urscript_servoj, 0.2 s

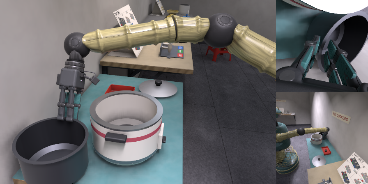R joints 113 8 54 54 -21 -72 12, 931 95 132, -14 50 -85, -23 82 52, 21. Torso joints 431. Camera 473 541 545, 37 -80 -47, -90 -44 3
servoj([1.9788, 0.1447, 0.9466, 0.9348, -0.3659, -1.2648, 0.2036])
rq_move(206)
set_torso([0.431])

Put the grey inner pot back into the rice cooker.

servoj([1.9763, 0.1438, 0.9440, 0.9445, -0.3663, -1.2508, 0.2052])
